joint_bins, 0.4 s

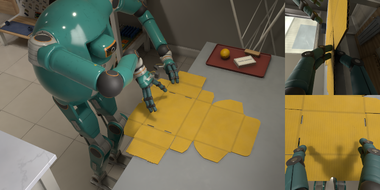R joints 93 29 -94 120 -135 89 23, 403 2 854, 54 -2 -84, 7 -100 7, 126, tips 0 -75 146, 12 74 147, -12 74 146. L joints 7 60 -37 106 4 22 41, 400 189 805, 62 -77 -14, -14 7 -99, 0, tips 0 7 145, 12 -6 145, -12 -8 146. Torso joints 470. Base. Camera 896 -901 1835, -40 62 -68, 88 47 -8

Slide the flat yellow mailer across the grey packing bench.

128 128 128 128 128 128 129 255 128 128 128 128 128 128 128 128 128 130 127 127 126 128 128 129 0 128 138 135 128 120 133 128 119 134 128 128 128 128
